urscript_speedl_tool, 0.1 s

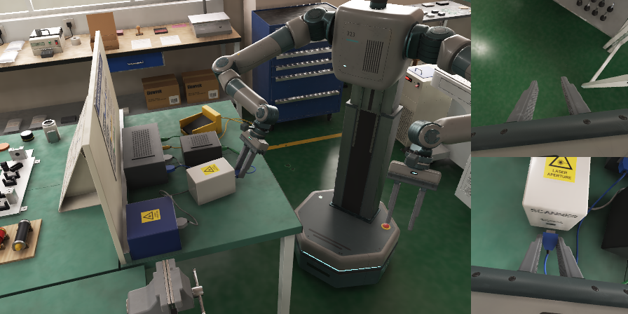R -22 920 1192, -44 87 -22, -46 -1 89, 30. L 439 796 776, -21 91 -37, -87 0 50, 49. Base. Camera 968, -2 58 82, 100 4 0

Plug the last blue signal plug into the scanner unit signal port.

speedl(in_tool([0.027, 0.002, 0.015, 0.00, 0.00, 0.00]), a=5) # right
rq_move(255) # right
speedl(in_tool([0.000, 0.000, 0.000, 0.00, 0.00, 0.00]), a=5) # left
rq_move(158) # left
set_base([0.000, 0.000, 0.00])
